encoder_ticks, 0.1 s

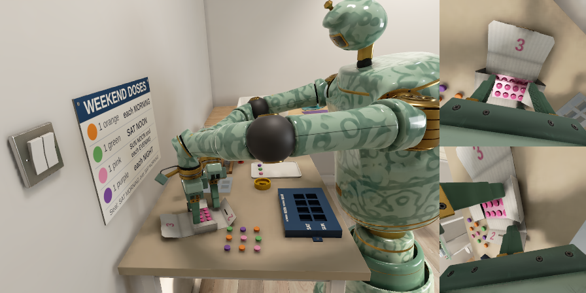R joints 92 7 -93 65 -90 70 10, 554 85 821, -13 53 -84, 30 -79 -54, 0. L joints 107 23 -109 73 123 -86 -86, 612 147 835, 3 -1 -100, 35 -94 2, 70. Torso joints 228. Base. Camera 434 831 1283, 12 -93 -34, -99 -10 -8
3096,2133,985,2787,1021,2839,2167,0,3265,2309,806,2879,3447,1066,1074,70,228,0,0,2048

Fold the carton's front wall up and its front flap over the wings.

3118,2186,989,2906,986,2793,2272,0,3262,2304,802,2873,3446,1064,1074,70,228,0,0,2048
